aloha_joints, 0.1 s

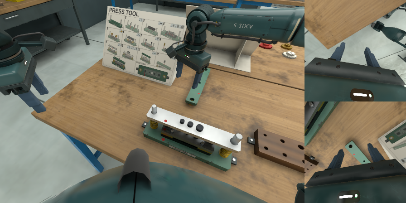R joints 101 35 -105 86 -80 83 -73, 520 -175 978, 0 0 -100, 84 54 0, 73. L joints 117 62 -107 116 -76 91 -22, 398 271 1042, 0 0 -100, -96 -28 0, 60. Torso joints 398. Base. Head -5 48. Camera 108 -7 1325, 67 -6 -74, -9 -100 0
[2.035, 1.087, -1.866, 2.020, -1.331, 1.587, -0.381, 0.54, 1.770, 0.603, -1.828, 1.501, -1.395, 1.440, -1.276, 0.66, 0.398, 0.000, 0.000, 0.000, -0.087, 0.837]

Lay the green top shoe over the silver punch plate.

[2.035, 1.086, -1.866, 2.019, -1.331, 1.587, -0.381, 0.54, 1.729, 0.610, -1.827, 1.388, -1.411, 1.433, -1.501, 0.66, 0.398, 0.000, 0.000, 0.000, -0.088, 0.837]
